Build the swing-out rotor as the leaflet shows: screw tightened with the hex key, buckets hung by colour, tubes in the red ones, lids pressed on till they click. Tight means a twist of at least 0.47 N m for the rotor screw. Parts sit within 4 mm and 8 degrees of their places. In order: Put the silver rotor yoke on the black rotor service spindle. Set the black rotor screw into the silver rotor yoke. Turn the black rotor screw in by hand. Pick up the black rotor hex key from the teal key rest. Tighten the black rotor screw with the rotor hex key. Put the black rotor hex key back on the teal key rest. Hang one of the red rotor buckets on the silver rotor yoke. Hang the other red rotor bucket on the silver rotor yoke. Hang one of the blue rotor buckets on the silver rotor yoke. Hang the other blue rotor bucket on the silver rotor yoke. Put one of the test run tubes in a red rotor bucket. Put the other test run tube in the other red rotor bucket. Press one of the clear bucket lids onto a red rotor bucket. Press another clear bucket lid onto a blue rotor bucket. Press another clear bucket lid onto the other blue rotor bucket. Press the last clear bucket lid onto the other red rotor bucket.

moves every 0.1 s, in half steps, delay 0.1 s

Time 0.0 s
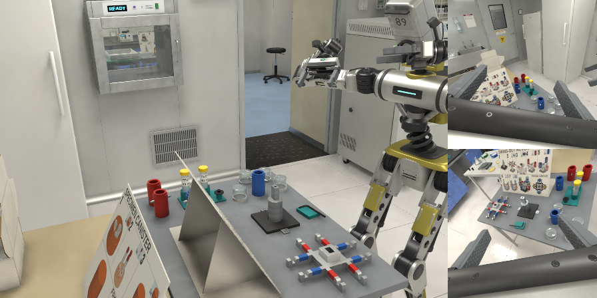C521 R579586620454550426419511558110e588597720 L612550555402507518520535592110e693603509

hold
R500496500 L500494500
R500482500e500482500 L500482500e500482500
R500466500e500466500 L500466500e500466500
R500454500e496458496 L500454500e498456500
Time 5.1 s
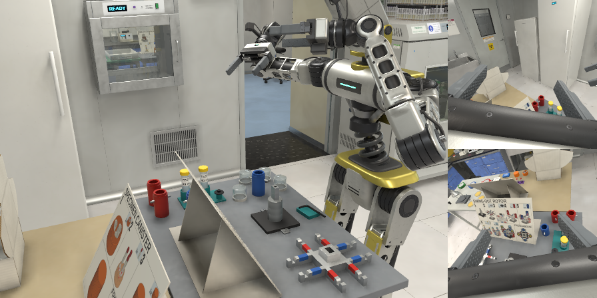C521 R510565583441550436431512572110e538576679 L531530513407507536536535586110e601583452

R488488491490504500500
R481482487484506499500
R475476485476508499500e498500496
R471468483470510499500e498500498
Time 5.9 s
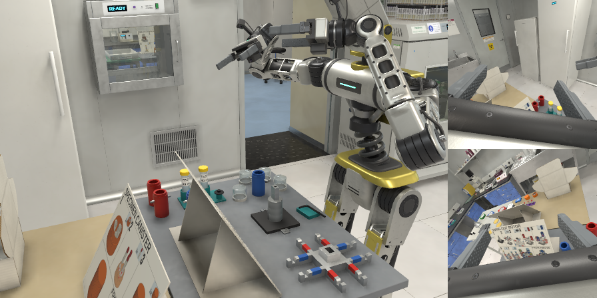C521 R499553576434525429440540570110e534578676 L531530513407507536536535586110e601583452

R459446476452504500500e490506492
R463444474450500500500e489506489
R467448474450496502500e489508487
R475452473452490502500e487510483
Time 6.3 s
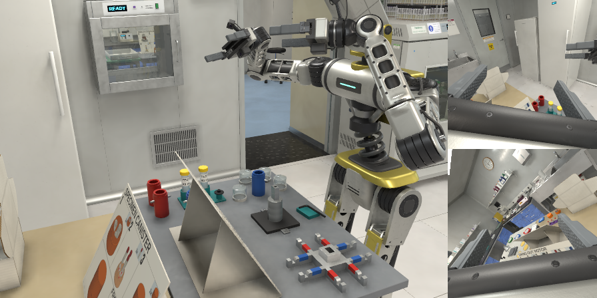C521 R490541571433498426441563551110e532579673 L531530513407507536536535586110e601583452

R483458469454482502500e487510481
R492466466458476504500e487512481
R500482460466472502500e487510483
R510498454474466501500e487510483
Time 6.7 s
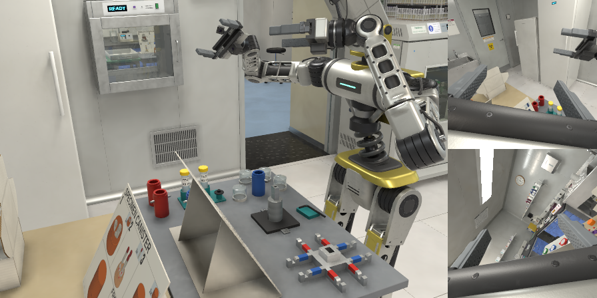C521 R487533563445471422435574518110e529581669 L531530513407507536536535586110e601583452

R521514449484460499500e487512481
R529538443494456498500e487512479
R535560442506454494500
R537586440518454491500
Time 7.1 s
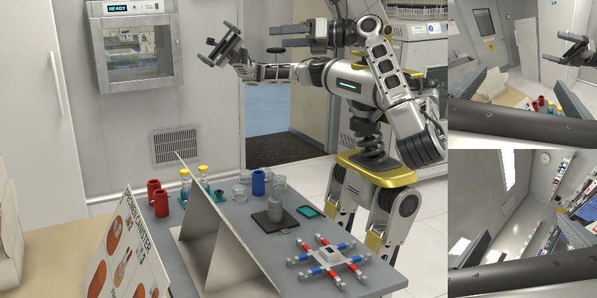C521 R492538551471464411435575491110e526584665 L531530513407507536536535586110e601583452

R537606444527454487500e487512477
R537628450539458482500e489516479
R532650460551464478500e489512477
R527662473557470477500e491508482
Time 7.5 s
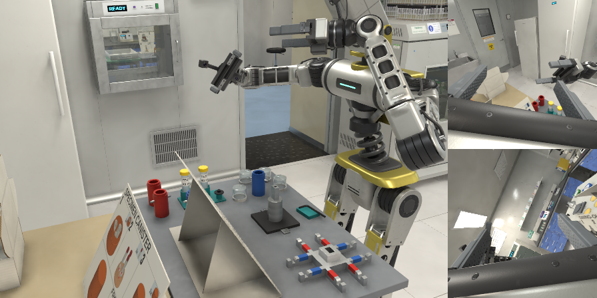C521 R500564539500489401448585491110e523587660 L531530513407507536536535586110e601583452

R521674489565478475500e491510480
R512676507571488475500e491508480
R503674526573496478500e491506480
R494668542573504480500e493506482
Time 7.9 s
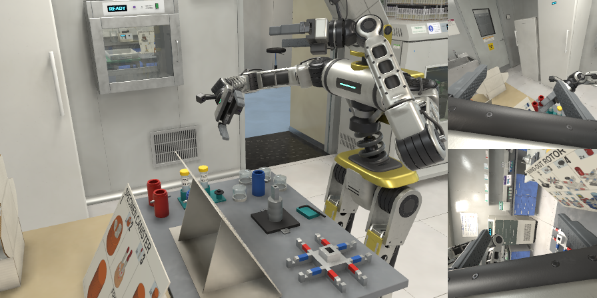C521 R503602538516536408465589529110e521589655 L531530513407507536536535586110e601583452

R485658555573510482500e493508480
R481642567571516485500e493504482
R476624575569522491500e493504482
R472606579564524497500e495506484
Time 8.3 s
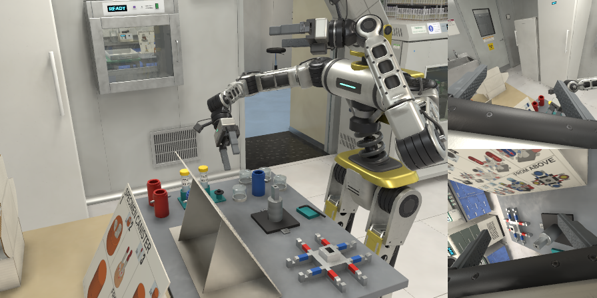C521 R500636552517577438481564574110e520591651 L531530513407507536536535586110e601583452

R472590577558526499500e495504484
R472572575552526503500e497506486
R473556571546524506500e497506488
R475544563540522508500e497504488
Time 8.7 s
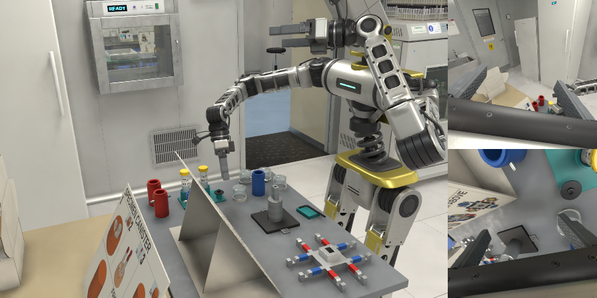C521 R494655569509596473498527596110e519592648 L531530513407507536536535586110e601583452

R477532553534520508500e497504488
R482524543526516505500
R486516533520512505500
R491508522514508505500
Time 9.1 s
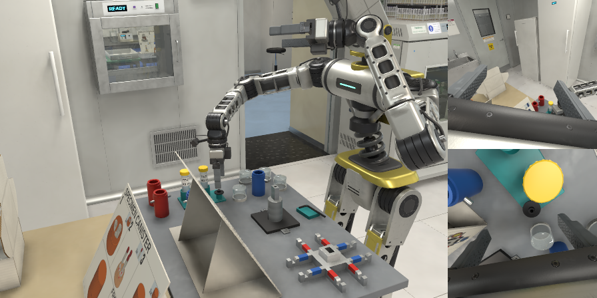C521 R490662580502600496512504599110e518593647 L531530513407507536536535586110e601583452

R496504510
hold
R500500502
hold
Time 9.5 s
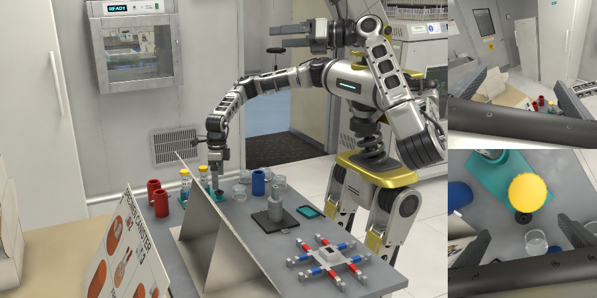C521 R489662582500600500514500599110e518592646 L531530513407507536536535586110e601583452

hold
R500500500500502500460 L502514496500498496460
R500500500500502500460 L506532492502494492500
R500500500500500500460 L513556487505488486500
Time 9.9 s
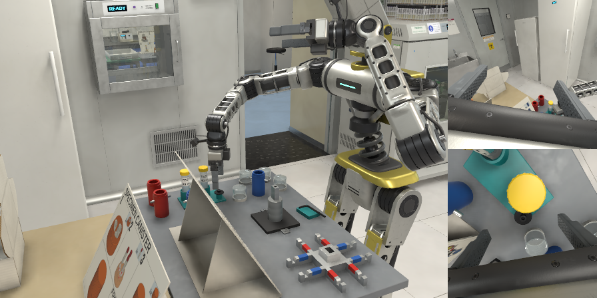C521 R489662582500600500515500599093e518592647 L531532512407509535536534587081e603584452

R500500500500498500460 L519578481505484480500
R500500500500500500465 L523594477507482474500
L523602473507480472500
L514598467507478472500
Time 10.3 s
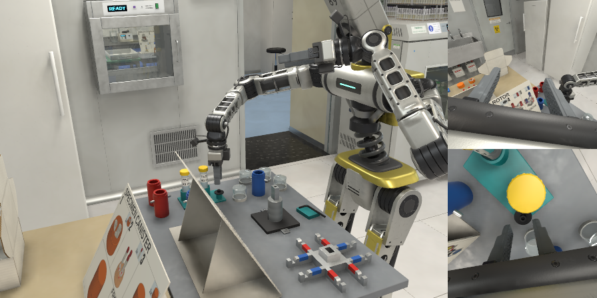C521 R489662582500600500515500599034e518592647 L535550508406522524530524592070e614589449

L502590462507478472500
L496590458507480470500
L496594456507480470500
L500600458507480472500
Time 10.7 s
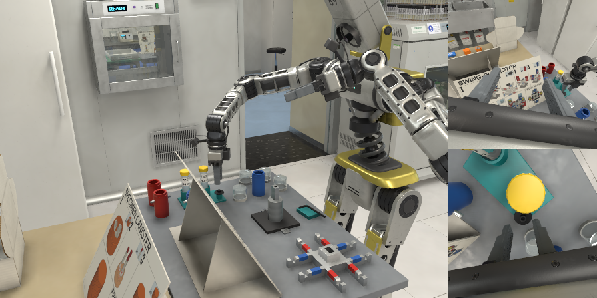C521 R489662582500600500515500599034e518592647 L536571499410541511518514597070e623592449

L504600462507480474500
L507586470505484478500
L509568480505486482500
L509560484505488484500
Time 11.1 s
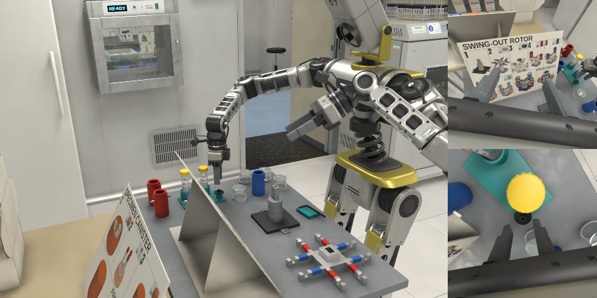C521 R489662582500600500515500599034e518592647 L537591492418557502507507600070e629595449

L509558484503490486500
L511560487503490486500
L515560489505490486500
L517560489505490486500
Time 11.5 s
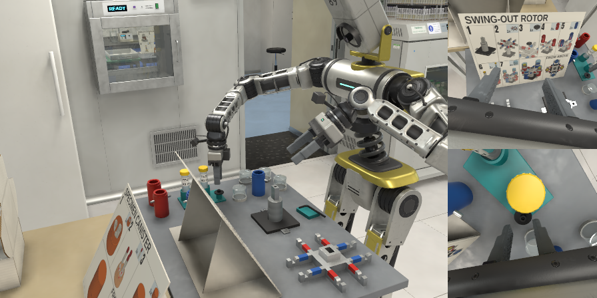C521 R489662582500600500515500599034e518592647 L539605488425566497499504600070e634597450

L516562491503490486500
L518560491503490486500
L522558493503488486500
L526560495503488486500
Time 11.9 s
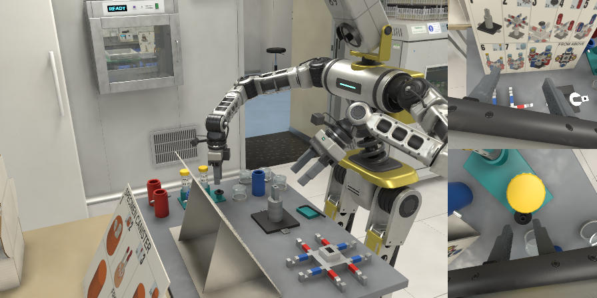C521 R489662582500600500515500599034e518592647 L543618486432573493492501600070e637599450

L526560497505490486500
L528556497505490484500
L530552497505490484500
L532552498505490486500e514496503
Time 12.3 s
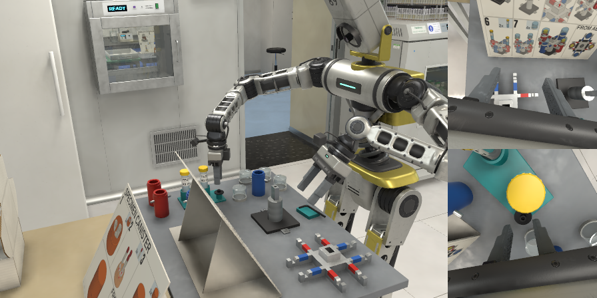C521 R489662582500600500515500599034e518592647 L549631485441581490483500599070e640600451

L534556498503488486500e514496501
L548568502505486480500e516502505
L562578503507482476500
L552580499505482478500
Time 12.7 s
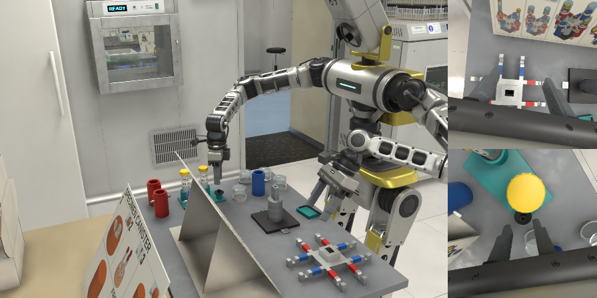C521 R489662582500600500515500599034e518592646 L558645485454588488473499596070e645600452

L532572494505486480500
L516552493505492488500
L508530496502496494500
L502512498
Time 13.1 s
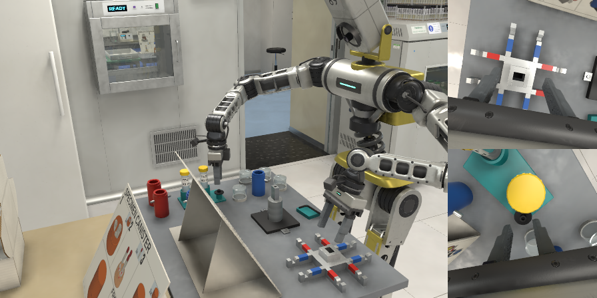C521 R489662582500600500515500599034e518592646 L565659484466593488465500594070e645603454

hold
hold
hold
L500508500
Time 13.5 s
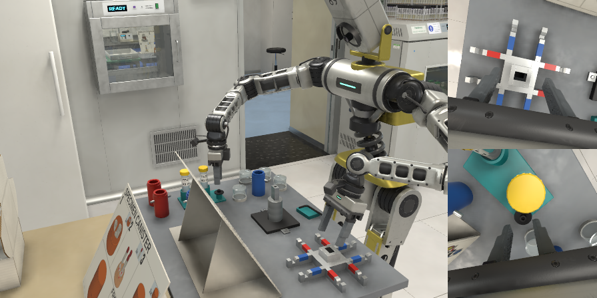C521 R489662582500600500515500599034e518592646 L565660484466593487464500593070e645604454

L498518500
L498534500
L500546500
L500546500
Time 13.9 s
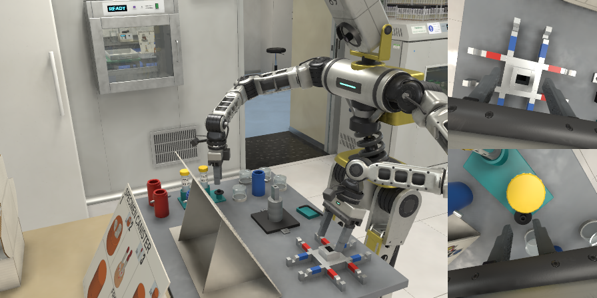C521 R489662582500600500515500599034e518592646 L565667484466593487464500593070e645607455

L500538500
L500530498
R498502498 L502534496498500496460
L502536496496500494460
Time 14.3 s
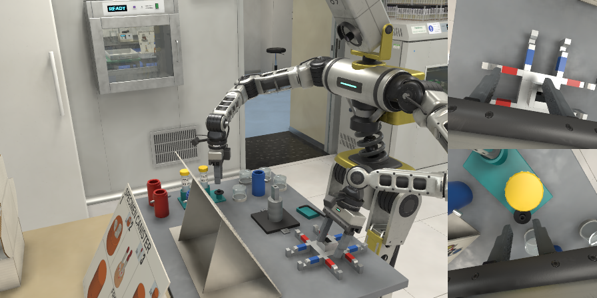C521 R489662582500600500515500599034e518592646 L564669485464593490465497594066e646607456

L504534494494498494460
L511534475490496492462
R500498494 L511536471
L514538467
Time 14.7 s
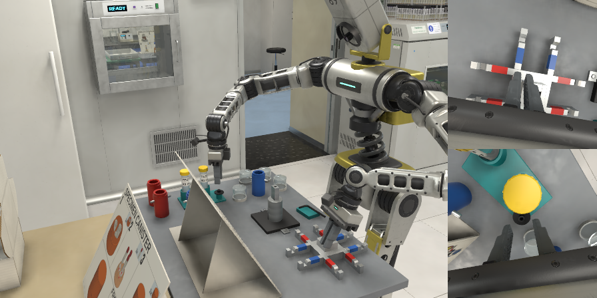C521 R489662583500600499515500599034e518592646 L564669487463592491466495594000e646608456

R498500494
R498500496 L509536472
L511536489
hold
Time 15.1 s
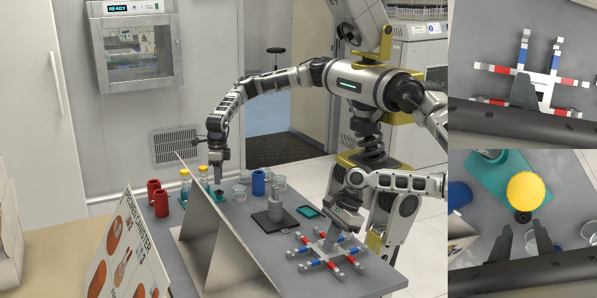C521 R489662582500600500515500599034e518592646 L563669484463592488465498594000e646608456

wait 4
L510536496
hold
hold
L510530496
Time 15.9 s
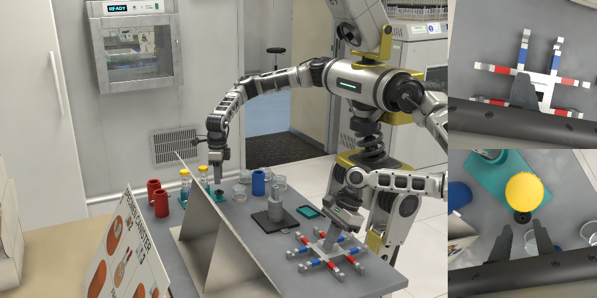C521 R489662583500600500515500599034e518592646 L563669484463592488465499594000e646608456

L510522496
L512504499
L512484503498498494540
L505462516500498498540
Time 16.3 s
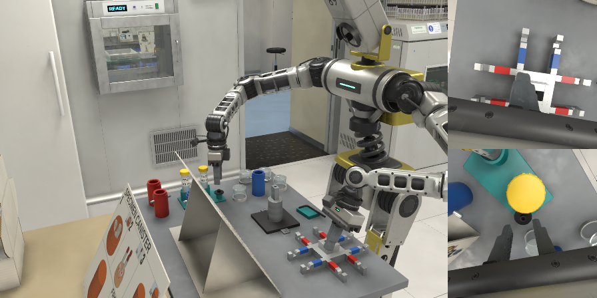C521 R489662582500600500515500599034e518592646 L565668485466593487465500593012e646607456

L503450530500498498540
L502462534500498498530
L504478532500498500500
L503492524
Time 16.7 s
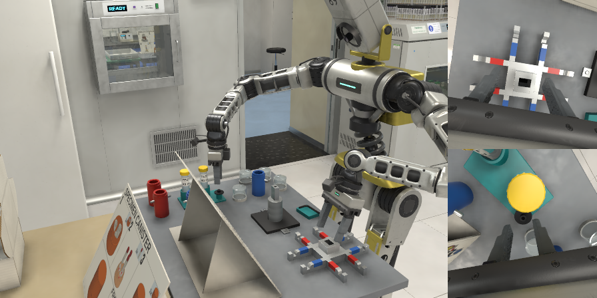C521 R489662582500600500515500599034e518592646 L566659491467593487463500593070e643610456

L501502512
L500504504
hold
hold
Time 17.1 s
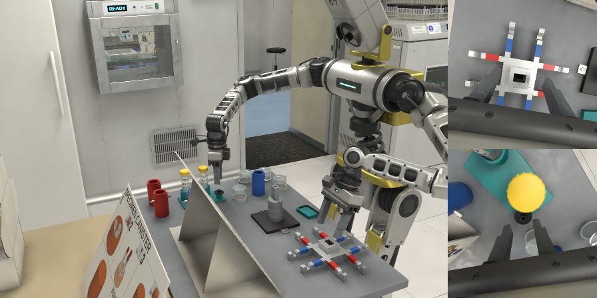C521 R489662582500600500515500599034e518592646 L566659493467593487463500593070e642611457

L502510500500498500500
L504520500500494500500
L506534500500494500500
L504544500498496500500
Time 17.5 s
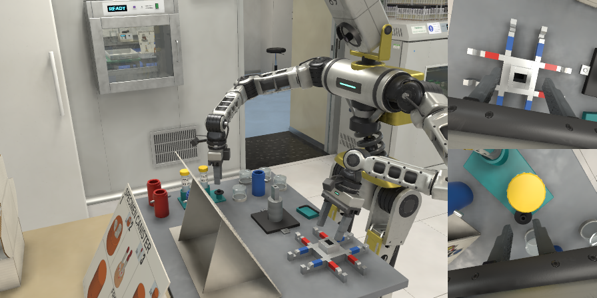C521 R489662582500600500515500599034e518592646 L567664493467593486460500592070e643613458

L502548500
L500542500500498500500
L500528500
L500516500
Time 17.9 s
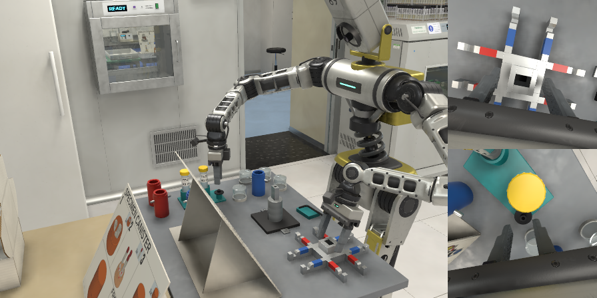C521 R489662582500600500515500599034e518592646 L567672493468593485459501591070e644616460

L500508500
hold
hold
L500500500500500500460
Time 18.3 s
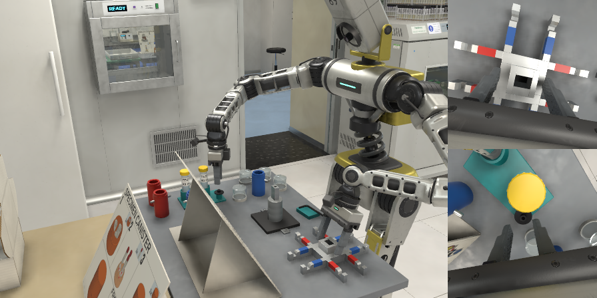C521 R489662582500600500515500599034e518592646 L567673493468593485459500591070e644616461

L500500500500500500460
L500500500500500500460
L500500500500500500490
L500500500500500500490
L500500500500500500490
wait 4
L500492500
L498480502
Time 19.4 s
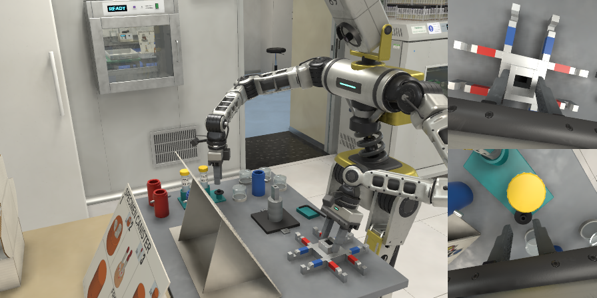C521 R489662582500600500515500599034e518592646 L567673493468593485459500591042e644616460

L492454508e485492489
L485430517500502502500
L481410525
L472404533
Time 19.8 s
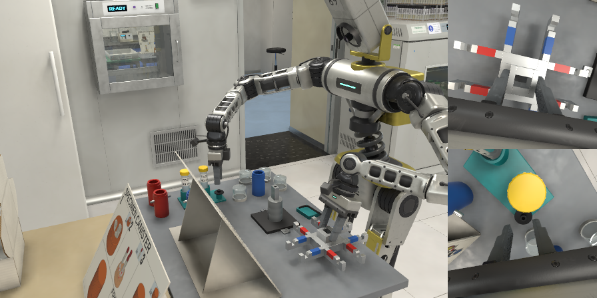C521 R489662582500600500515500599034e518592646 L565660496468594485459500591042e638616459

L460404534e412514504
L454406536500502502500e390490497
L460408542e384468492
L467414550500502502500e384456496
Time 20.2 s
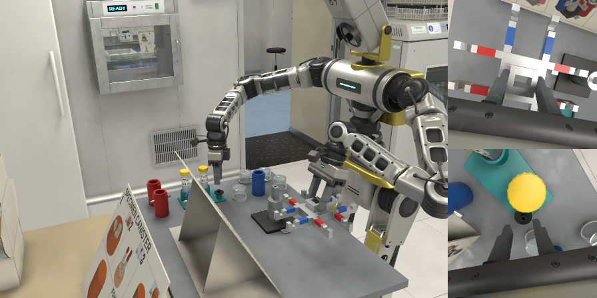C521 R489662582500600500515500599034e518592646 L556640505468594486460500592042e615615460

L473434563e387456508
L470460575500502502500e391456521
L458482582e394456533
L448496584500502500500e400454543
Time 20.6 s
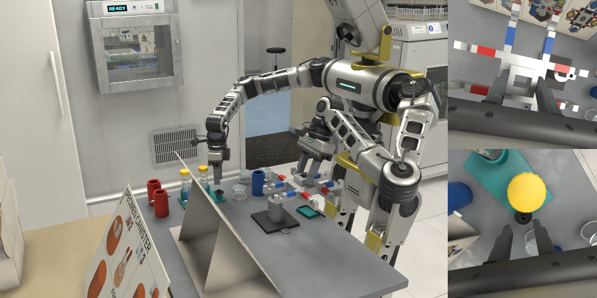C521 R489662582500600500515500599034e518592646 L549631520467593486461500592042e591605465

L444506585e408448548
L448514582502502502500e421448550
L457518568502502502500e442456543
L465522550e458464536
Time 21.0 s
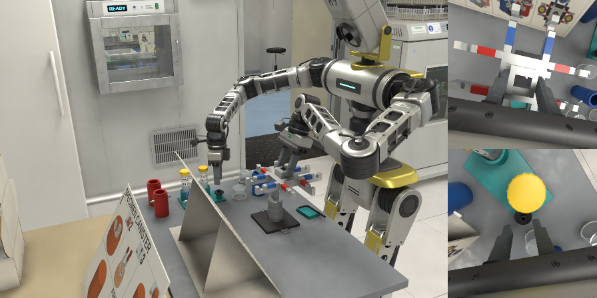C521 R489662582500600500515500599034e518592646 L538635538467593486462500593042e574595476

L480518531e475480525
L491510514e492498510
L498502504e498500504
hold
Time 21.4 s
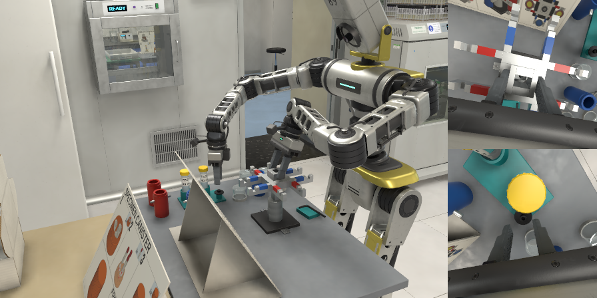C521 R489662582500600500515500599034e518592646 L535639542467593487462500593042e570593479

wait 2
L500494500
L498496500
L496498498498502500500
L498500498
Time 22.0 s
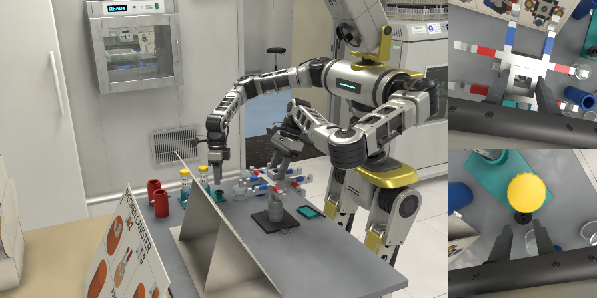C521 R489662582500600500515500599034e518592646 L534639542467593487463500593042e570593479

L500500500500500500500
L500504500
L500506500
L502506500
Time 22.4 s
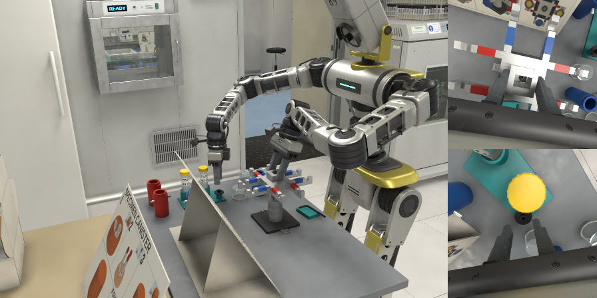C521 R489662582500600500515500599034e518592646 L534641541467594487463500593042e571594479

L502506502
L500508500
L500506500
L500506500
